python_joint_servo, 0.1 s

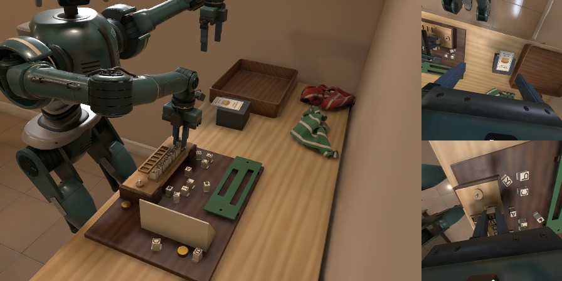R joints 99 11 -105 101 -82 79 -2, 377 7 97, -4 -6 -100, 100 0 -4, 17. L joints 122 62 -87 112 -63 112 -124, 356 278 335, 0 0 -100, 0 100 0, 110. Torso joints 360. Base. Camera 781 -811 715, -29 78 -55, 92 38 6
right.servo_j([1.726, 0.200, -1.831, 1.768, -1.423, 1.377, -0.043])
right.gripper.move(0.017)
left.servo_j([2.129, 1.089, -1.525, 1.961, -1.100, 1.956, -2.170])
left.gripper.move(0.110)
torso.move(0.360)
base.move(0.000, 0.000, 0.000)

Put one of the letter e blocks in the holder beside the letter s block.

right.servo_j([1.722, 0.198, -1.832, 1.761, -1.431, 1.370, -0.046])
right.gripper.move(0.000)
